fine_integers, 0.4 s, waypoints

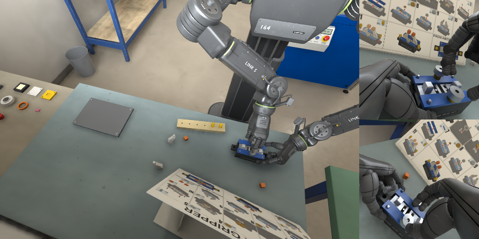R 493 -2 82, 0 -1 -100, 100 8 0, 30, tips 12 18 104, 20 60 105, 5 61 105, -8 34 56, -18 32 50. L 511 34 29, -1 -85 -53, -100 1 0, 35, tips 13 -7 104, 13 -73 105, 5 -37 52, -8 -36 47, -19 -35 42. Base. Camera 855 -163 677, -52 -17 -84, -30 95 -1
49340,-212,8157,21233,23049,-151,2980,1242,1805,10444,1996,6034,10495,502,6056,10523,-816,3400,5563,-1784,3232,4974,51095,3421,2940,16032,-16100,8869,3523,1259,-719,10433,1286,-7261,10530,534,-3742,5237,-827,-3614,4683,-1873,-3465,4236,0,0,0

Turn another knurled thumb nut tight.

50419,-250,9130,15067,27518,-87,2957,1205,1782,10444,1995,6040,10493,500,6062,10519,-817,3400,5573,-1763,3235,4980,51082,3405,2957,16033,-16086,8880,2040,1359,-1808,10427,1301,-6057,10526,532,-3743,5228,-834,-3617,4675,-1774,-3474,4310,11,0,-2
